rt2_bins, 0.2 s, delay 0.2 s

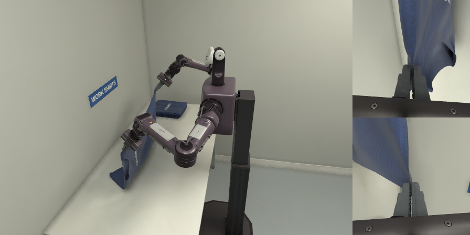R 530 -334 1240, 67 18 -72, 69 20 70, 2. L 535 292 1124, 60 -17 -78, -75 23 -62, 4. Base. Camera -23 1327 1909, 21 -86 -47, -97 -22 -4

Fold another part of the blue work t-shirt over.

0 114 128 114 125 140 133 255 114 128 115 132 139 124 255 128 128 128
